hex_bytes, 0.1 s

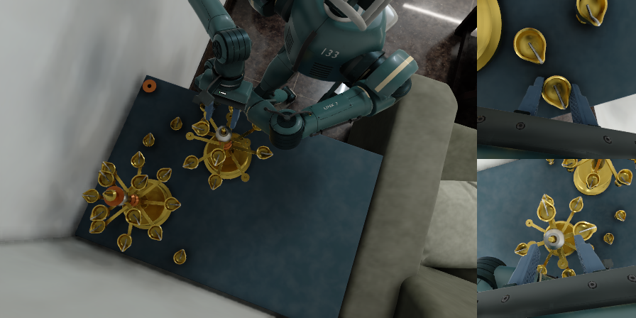R -44 768 257, -15 90 -41, -94 0 33, 54. L -118 1092 411, -25 94 -23, -68 0 73, 39. Base. Camera 1120, 0 98 20, 100 0 0

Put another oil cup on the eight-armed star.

70C89C75F7DE8778396E6800800800800800800BBE800800800
